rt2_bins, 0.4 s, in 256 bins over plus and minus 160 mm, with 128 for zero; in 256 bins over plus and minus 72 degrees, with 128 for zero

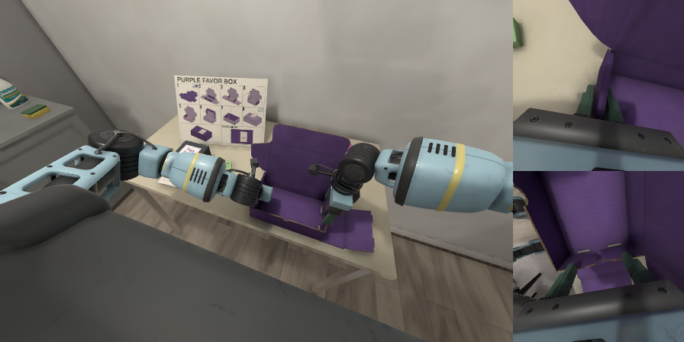R 483 -98 85, 0 1 -100, 100 2 0, 83. L 509 135 30, 58 -1 -81, -1 -100 1, 19. Base. Head 20 50. Camera 160 26 573, 61 22 -76, 34 -94 0

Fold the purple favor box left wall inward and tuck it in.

0 128 128 128 128 128 128 59 128 129 128 128 128 128 224 128 128 128 128 128
